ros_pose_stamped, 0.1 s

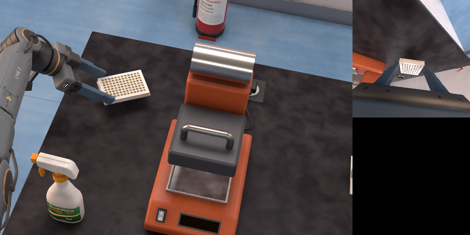R 662 663 72, 69 -17 -71, 25 97 0, 84. Camera 210 -262 1253, 37 49 -79, 84 -54 6
pose: {position: {x: 0.6623, y: 0.6629, z: 0.0717}, orientation: {x: 0.116, y: 0.916, z: -0.047, w: 0.380}}
gripper: {position: 0.0839}

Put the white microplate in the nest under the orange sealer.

pose: {position: {x: 0.6526, y: 0.6316, z: 0.1078}, orientation: {x: 0.169, y: 0.908, z: -0.069, w: 0.377}}
gripper: {position: 0.0779}
